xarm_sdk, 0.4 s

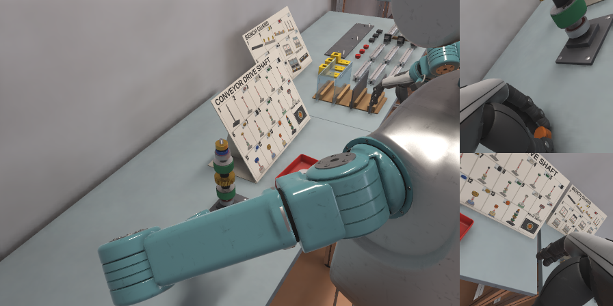R 404 -338 213, 0 0 -100, 100 0 0, 96, tips 15 -12 123, 21 106 124, 4 106 125. L 427 323 22, 0 0 -100, -100 2 0, 12, tips 15 -32 124, 24 -57 126, 6 -61 125. Base. Camera -194 554 844, 69 -39 -61, -54 -84 -6
right.set_servo_cartesian([404.0, -338.3, 212.8, -179.9, 0.0, 90.0])
right.set_gripper_position(850)
right.move_thumb(15.0, -12.0, 123.1)
right.move_index(21.2, 105.6, 124.3)
right.move_middle(4.1, 106.3, 125.3)
left.set_servo_cartesian([426.6, 322.8, 22.0, -179.8, 0.1, -91.1])
left.set_gripper_position(109)
left.move_thumb(15.2, -31.7, 124.3)
left.move_index(24.2, -57.3, 125.6)
left.move_middle(6.2, -60.6, 124.9)
base.move(0.0, 0.0, 0.0)

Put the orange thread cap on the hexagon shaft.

right.set_servo_cartesian([403.9, -338.3, 212.6, -180.0, 0.0, 90.0])
left.set_servo_cartesian([433.1, 312.8, 104.9, -179.9, 0.0, -91.2])
left.set_gripper_position(0)
left.move_thumb(17.0, -46.5, 119.6)
left.move_index(22.4, -48.2, 122.6)
left.move_middle(6.3, -52.7, 121.9)
